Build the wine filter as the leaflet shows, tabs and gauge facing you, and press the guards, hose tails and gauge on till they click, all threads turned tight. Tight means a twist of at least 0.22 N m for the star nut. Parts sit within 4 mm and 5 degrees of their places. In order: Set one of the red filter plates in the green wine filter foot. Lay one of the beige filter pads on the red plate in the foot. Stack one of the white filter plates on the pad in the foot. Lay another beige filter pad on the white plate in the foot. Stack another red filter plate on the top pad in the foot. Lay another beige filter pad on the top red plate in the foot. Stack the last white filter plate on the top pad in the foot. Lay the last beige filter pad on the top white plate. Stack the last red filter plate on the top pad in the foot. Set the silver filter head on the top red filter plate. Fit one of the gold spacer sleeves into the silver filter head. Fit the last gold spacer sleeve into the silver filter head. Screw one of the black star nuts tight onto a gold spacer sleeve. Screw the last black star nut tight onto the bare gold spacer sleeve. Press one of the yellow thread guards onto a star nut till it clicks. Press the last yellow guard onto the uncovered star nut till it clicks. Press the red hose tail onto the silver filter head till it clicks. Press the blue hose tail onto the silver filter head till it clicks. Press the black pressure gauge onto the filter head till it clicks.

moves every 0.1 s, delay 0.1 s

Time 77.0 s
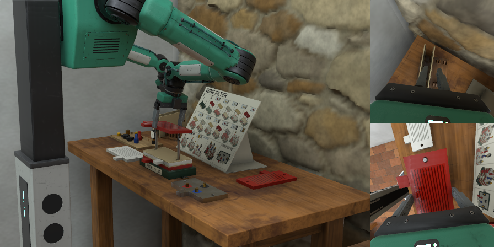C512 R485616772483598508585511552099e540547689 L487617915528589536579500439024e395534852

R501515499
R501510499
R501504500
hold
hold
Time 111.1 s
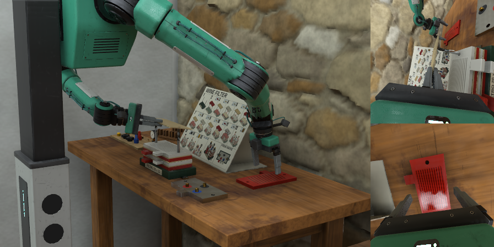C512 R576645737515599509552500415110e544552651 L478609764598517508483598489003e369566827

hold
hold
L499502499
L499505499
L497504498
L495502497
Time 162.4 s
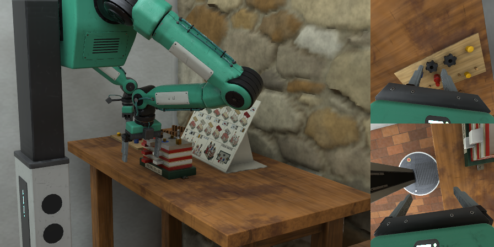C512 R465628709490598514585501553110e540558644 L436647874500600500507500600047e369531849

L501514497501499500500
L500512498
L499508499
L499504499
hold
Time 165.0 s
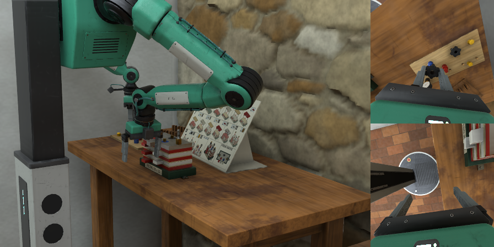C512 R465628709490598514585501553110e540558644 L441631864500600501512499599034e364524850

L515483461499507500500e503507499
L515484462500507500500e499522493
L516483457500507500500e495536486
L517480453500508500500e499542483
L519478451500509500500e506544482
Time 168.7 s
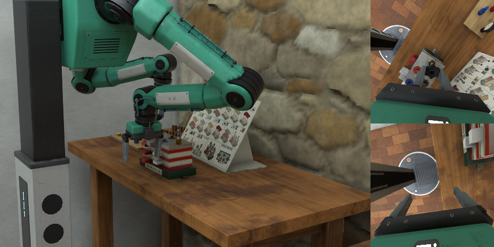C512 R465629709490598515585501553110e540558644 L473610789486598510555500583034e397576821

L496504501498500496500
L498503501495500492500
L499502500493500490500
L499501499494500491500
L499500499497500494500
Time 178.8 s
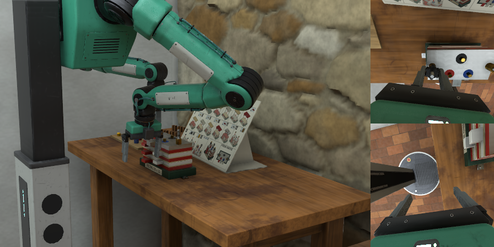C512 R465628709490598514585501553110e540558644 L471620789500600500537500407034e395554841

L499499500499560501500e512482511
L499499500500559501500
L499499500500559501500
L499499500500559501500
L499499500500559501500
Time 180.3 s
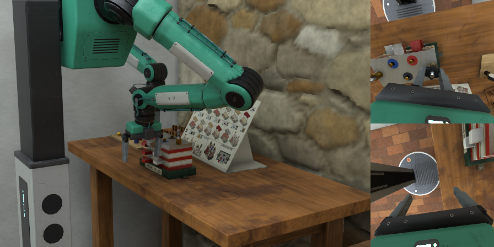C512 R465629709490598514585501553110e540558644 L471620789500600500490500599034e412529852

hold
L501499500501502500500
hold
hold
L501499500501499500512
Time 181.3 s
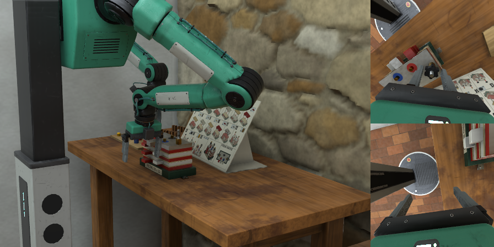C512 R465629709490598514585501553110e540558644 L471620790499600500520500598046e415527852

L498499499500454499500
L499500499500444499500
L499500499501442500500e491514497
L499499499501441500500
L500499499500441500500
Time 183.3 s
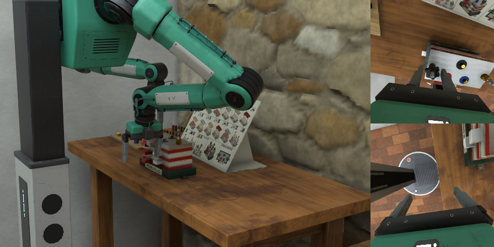C512 R465629709490598514585501553110e540558644 L471620789499600500565500424046e393558838

L500500499501442499500
L499499499501442499500
L499499499500445500460e492518483
L499499499500465500460
L499500500501488500464
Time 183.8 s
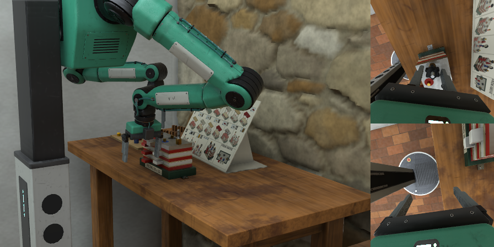C512 R465629709490598514585501553110e540558644 L471620789500600500598500521036e388568830

hold
hold
L499500500500500500500
hold
hold
L499500500500525500500
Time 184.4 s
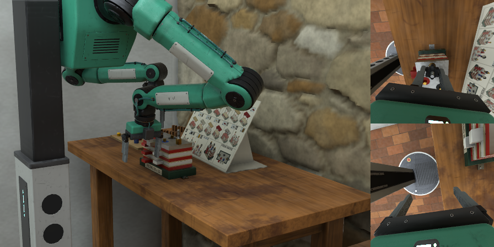C512 R465629709490598515585501553110e540558644 L471620789500600500595500531035e387569829

L499500500500549500500
L499500500500558500500e511479520
L499500500500559500500
L499500500500559500500
L499500500500559500500
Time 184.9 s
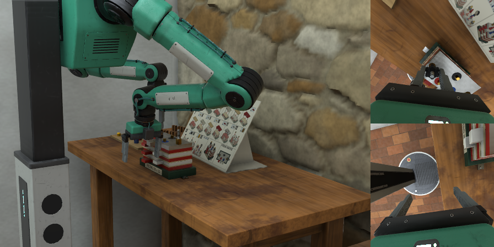C512 R465629709490598514585501553110e540558644 L471620789500600500584500445035e391561836

L499500500500559501500
L499500500500559501500e512481513
L499500500500559501500
L499500500500558501500
L499500500499558501500
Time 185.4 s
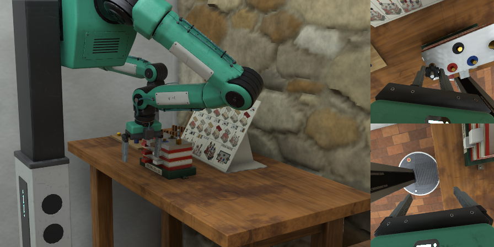C512 R465629709490598514585501553110e540558644 L471620789500600501490501401035e396552843

L499500499499559501500
L499500499499559501500e513483509
L499499499500559501500
L499499499500559501500
L499499499500559501500
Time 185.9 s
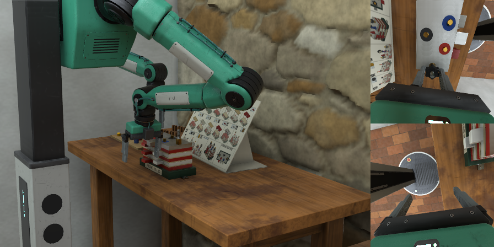C512 R465629709490598514585501553110e540558644 L471620789500600500407500463035e402543847

L499499499500558501500
L499499499500558501500e515483506
L499499499500559501500
L499499499500559501500
L499499499500559501500
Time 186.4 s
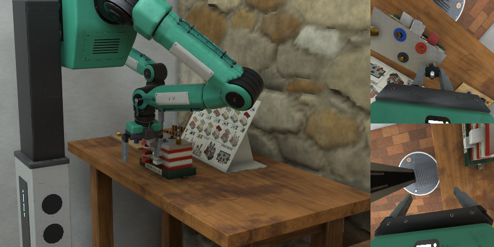C512 R465629709490598514585501553110e540558644 L471620789500600500425500566035e408535850

L499499499500559501500
L500499499501559501500
L500499499500554500500e516483502
L500499499500534500500
L500499499500513500500
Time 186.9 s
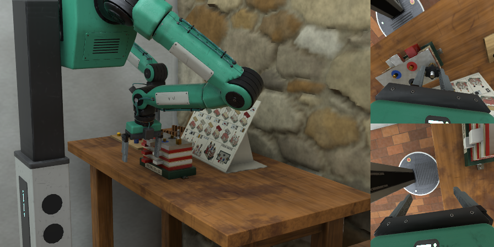C512 R465628709490598514585501553110e540558644 L471620789500600500517500599035e414527852

hold
hold
L499499499500499500511
hold
hold
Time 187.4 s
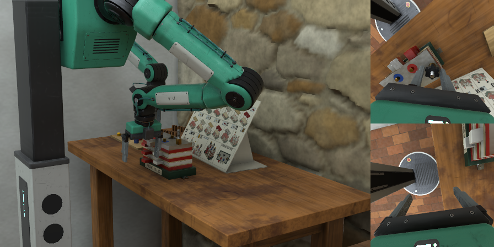C512 R465629709490598514585501553110e540558644 L471620789500600500521500598046e415526852

hold
L499499500500496500500
L499499500500477500500
L499500499501457500500
L499500499501447500500
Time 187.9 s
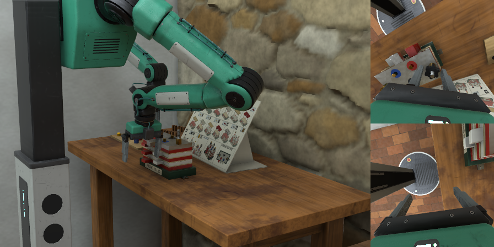C512 R465629709490598514585501553110e540558644 L471620789499600500498500600046e414527852

L499499499500444499500
L500499499500444499500
L499500499501445500500
L499500499501445500500
L499499499500445500500
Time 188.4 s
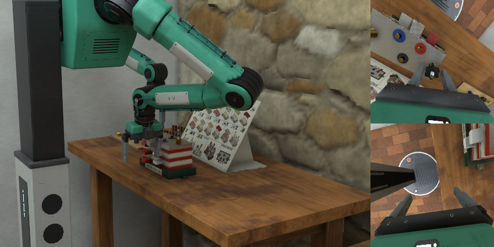C512 R465629709490598514585501553110e540558644 L471620789499600500413499550046e408536850

L500499500500444500500
L500499500501444500500e493512495
L499500499501445500500
L499500499501445499500
L499500499501445500500
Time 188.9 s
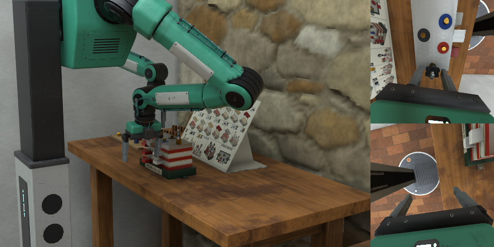C512 R465629709490598514585501553110e540558644 L471620789499600500413499451046e402543847

L499499499500444500500
L499499499500444499500
L499499499501444499500e492513493
L500499499501445500500
L500499499500445500500
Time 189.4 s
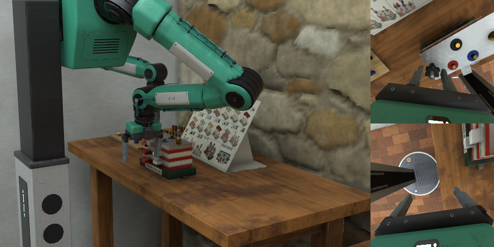C512 R465629709490598514585501553110e540558644 L471620789500600500498500400046e397551843

L499500499500445500500
L499500499501444500500
L499499499501444499500e492515488
L500499499501445499500
L500499499500445500500
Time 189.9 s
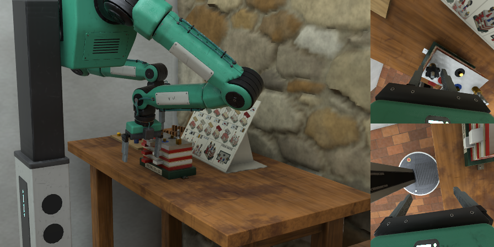C512 R465628709490598514585501553110e540558644 L471620789500600500585501447046e392560837

L499500499500444500500
L499500499501444499500e492518483
L499500498501448499460
L499499499501468500460
L499499499500489500460
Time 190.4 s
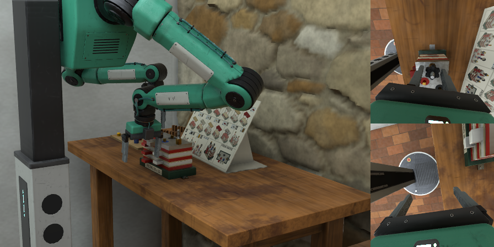C512 R465629709490598514585501553110e540558644 L471620789500600500591500541036e387569828

L499499499500498500490
L499499499500500500490
L499499499500501500490
hold
hold
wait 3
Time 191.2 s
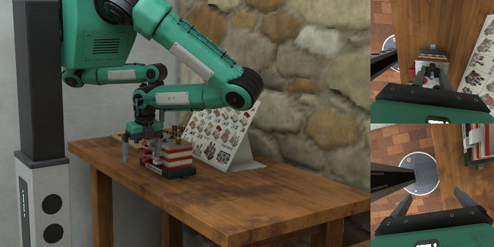C512 R465629709490598514585501553110e540558644 L471620789500600500589500545034e387570827

L499499499500523500500
L499499499500546500500
L499499499500555500500e511479520
L499499499500556500500
L499499499500556501500
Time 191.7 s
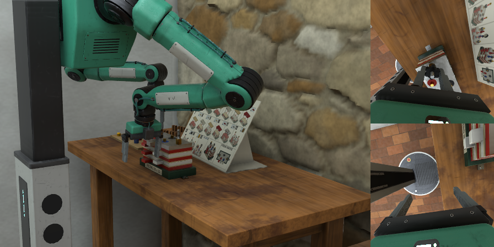C512 R465629709490598514585501553110e540558644 L471621789500600500598500482034e389565833

L499499500500555501500
L499499499500555501500
L499499499500555501500e512482514
L499499499500555501500
L499499499500555501500
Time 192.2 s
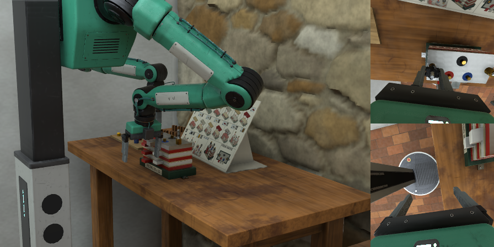C512 R465629709490598514585501553110e540558644 L471621789500600500535500406034e394555840

L499499499500555501500
L499499499500556501500
L499499499500556501500
L499499499500555501500e513484508
L499499499500555501500
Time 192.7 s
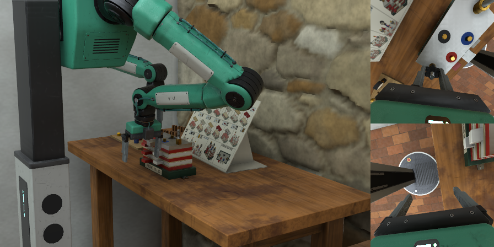C512 R465629709490598514585501553110e540558644 L471621789501600500438500422034e399548845

L499499499500555501500
L499499499500556501500
L499499499500556501500
L499499499501555501500e515484506
L499499499501555501500
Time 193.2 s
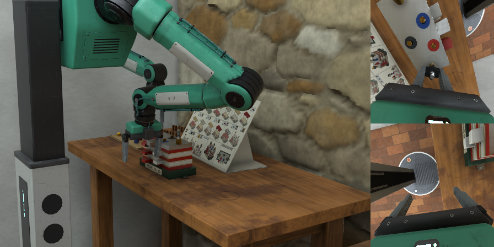C512 R465629709490598514585501553110e540558644 L471621789501600500401501513034e404540849

L499499499501556501500
L499499499501556501500
L499499499501556501500
L499498499501555501500
L499498499501555501500
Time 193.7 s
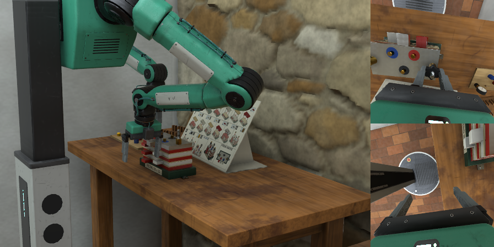C512 R465629709490598514585501553110e540558644 L471621789500600499461501592034e410532851

L499498499501552500500e516483502
L499498499501533500500
L499498499501512500500
hold
hold
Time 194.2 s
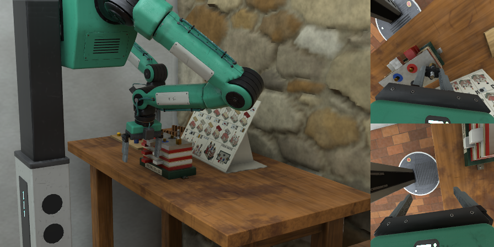C512 R465629709490598514585501553110e540558644 L471621789500600499520501598034e415526852

L499498499501500500512
hold
hold
L500499500
L500500500500496500500
L500500499500476500500
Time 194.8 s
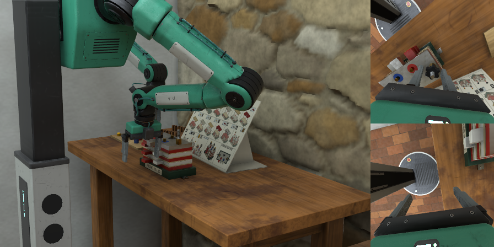C512 R465629709490598514585501553110e540558644 L471621789500600500520500598046e415526852

L499500499501456500500
L499499500501446500500
L499499500500444499500
L499499499500444499500
L499499499501444500500
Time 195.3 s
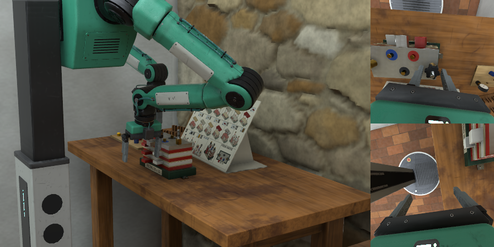C512 R465629709490598514585501553110e540558644 L471621789499600500457500590046e410532851

L500499499501444500500
L500500499500444500500
L499500500500444500500e491513495
L499499500501444500500
L499499499501444500500
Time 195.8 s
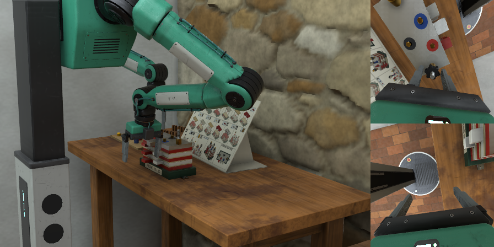C512 R465629709490598514585501553110e540558644 L471621789499600500400499497046e404540849

L499500498500444499500
L499500499501444499500
L499499500501443500500e493513493
L500499499500444500500
L500499499500444500500
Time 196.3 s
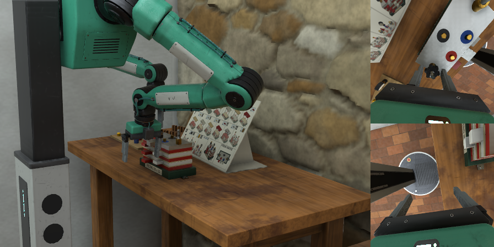C512 R465629709490598514585501553110e540558644 L471621789499600500453500412046e399548845

L499500499501444500500
L499500499501444500500
L499499499500444499500e492514490
L499499499500448499460
L499499499501467500460
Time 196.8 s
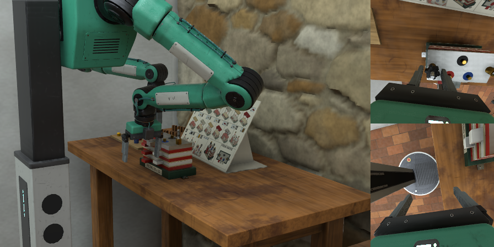C512 R465629709490598514585501553110e540558644 L471621789499600500553500415046e394556840

L500499499501488500462
hold
hold
hold
L500500500500525500500
L500500500500549500500
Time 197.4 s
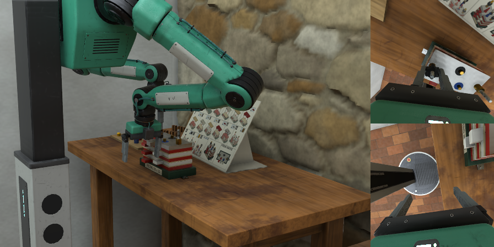C512 R465629709490598514585501553110e540558644 L471621789500600500575500434035e392559838

L500500500500559500500
L500500500500560500500e512481512
L500500500500560500500
L500500500499561500500
L500499499499561501500
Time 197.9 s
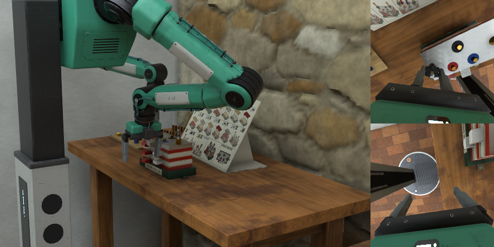C512 R465629709490598514585500553110e540558644 L471621789500600501484500401035e397550843

L500499499500560501500
L500499499500560501500e514483509
L500499499499560501500
L500499499499561501500
L500499499500561501500
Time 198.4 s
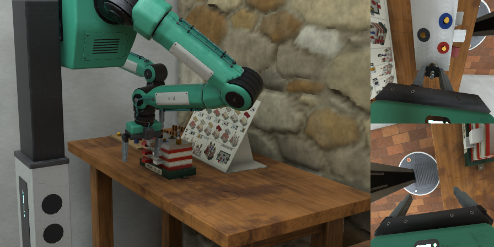C512 R465629709490598514585501553110e540558644 L471621789500600500404500471034e403542848

L500499499500560500500e515483505
L499499499500560500500
L499499499500560500500
L499499499500559500500
L499499499500553500500
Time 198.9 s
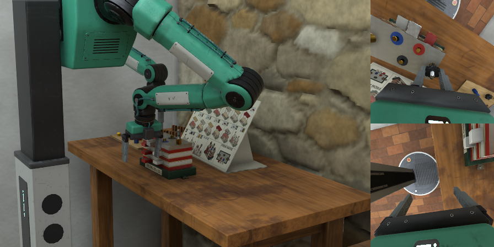C512 R465629709490598514585501553110e540558644 L471621789500600500432500573034e409534851

L499499499500546500500
L499499499500543501500e513486502
L499499499500540501500
L499499499500526500500
hold
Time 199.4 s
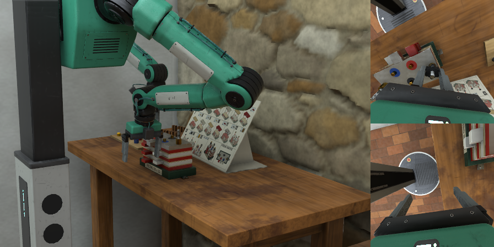C512 R465628709490598514585501553110e540558644 L471621789500600500510500599034e415527852

hold
hold
L499499499500502500513
hold
hold
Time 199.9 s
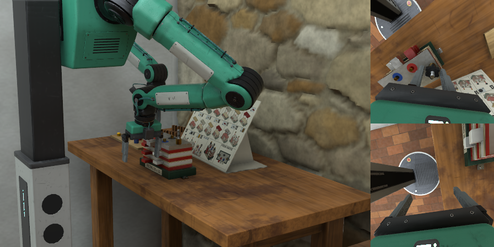C512 R465629709490598514585501553110e540558644 L471621789500600500518500598048e415526852

hold
L499495500
L499487499
L499476500500498500500
L498464503500495500500
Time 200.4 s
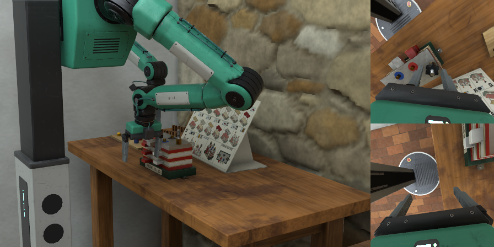C512 R465629709490598514585501553110e540558644 L471619789500600500519500598047e415525853

L495464509500487500500
L491474519500474500500
L487487528500463500500
L484497533500456500500
L484505536501452500500
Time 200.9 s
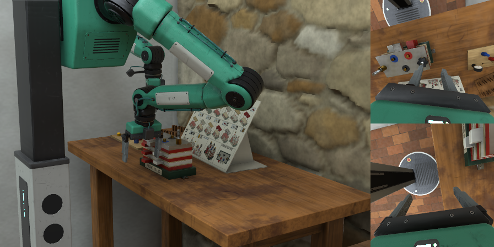C512 R465629709490598514585501553110e540558644 L467604799500600500475500597047e403518856

L484510537501451500500e467497501
L484513537500451500500
L484514537500450500500
L483515536501450500500
L484515536501451500500
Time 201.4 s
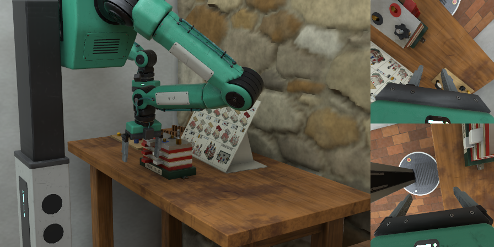C512 R465628709490598514585501553110e540558644 L459611819500600500408500538047e384517856

L484515537500451500500
L484515536500451500500e484498497
L484515536501451500500e486496498
L484515536501451500500
L484515536501452500500
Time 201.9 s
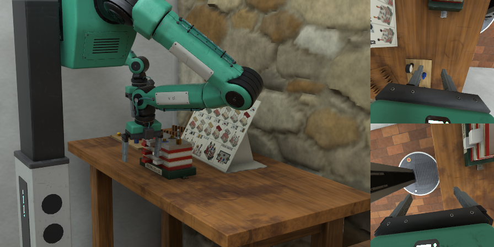C512 R465629709490598514585501553110e540558644 L450620840500600500414500449047e373516854

L484514537501451499500
L484514536500451499500
L484514536500451500500
L485514536501451500500
L485514536501451500500e502503500
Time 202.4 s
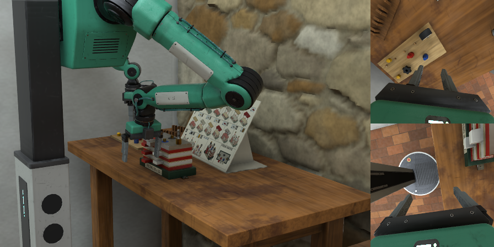C512 R465629709490598514585501553110e540558644 L442628860500600500488500401047e367517853

L484515536500450500500e504504500
L485515536500451499500e505507500
L484516534501453500500e507510500
L485516533501455500500e509512500
L488516527500463500500e509512499
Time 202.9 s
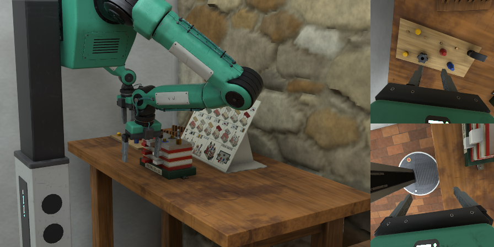C512 R465629709490598514585501553110e540558644 L433638880499600500571500430047e369520853

L492514518500475499500e508511499
L496512508501487500500e509509500
L498507502501495500500
L500503500
hold
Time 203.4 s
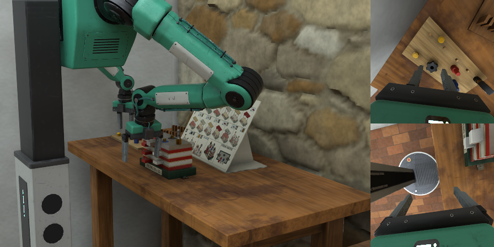C512 R465629709490598514585501553110e540558644 L430644887500600500590500457047e372524852

L500499498
hold
hold
hold
hold
hold
L500498498
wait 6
L499501498
L499504497
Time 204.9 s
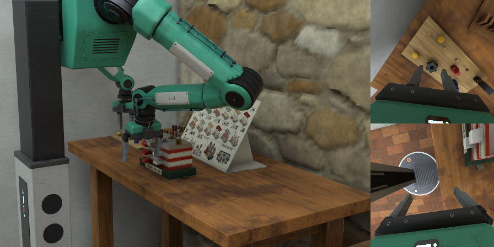C512 R465629709490598514585501553110e540558644 L430645887500600500590500456047e372525852

L498509496
L498513496
L498514497
L500512498
L500508499
